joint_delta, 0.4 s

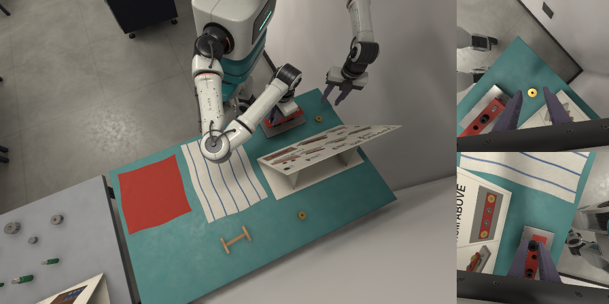R joints 73 59 -68 136 -91 101 17, 315 -220 968, -1 0 -100, -85 53 1, 21. L joints 96 4 -97 71 -82 85 -10, 493 -28 964, 0 0 -100, 97 23 0, 47. Torso joints 389. Base. Camera 370 -685 1758, -18 30 -94, 89 46 -2

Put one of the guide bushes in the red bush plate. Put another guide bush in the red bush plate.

R509377478447473517627479 L498517493434503504579505
